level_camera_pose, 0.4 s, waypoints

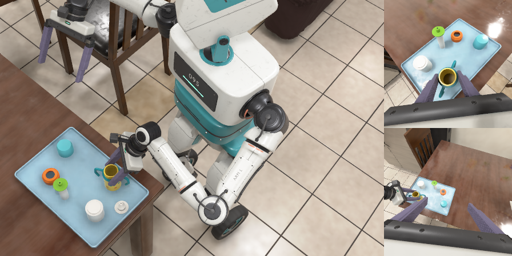R -317 1194 925, -28 81 -51, -88 0 48, 128. L -165 1483 715, -48 87 -12, -23 0 97, 59. Base. Camera 1571, 6 85 52, 100 -7 0
R421799481472581449412500548128 L459871429452587488477500597059 B500500500

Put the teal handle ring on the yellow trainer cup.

L459871429452587488477500597081
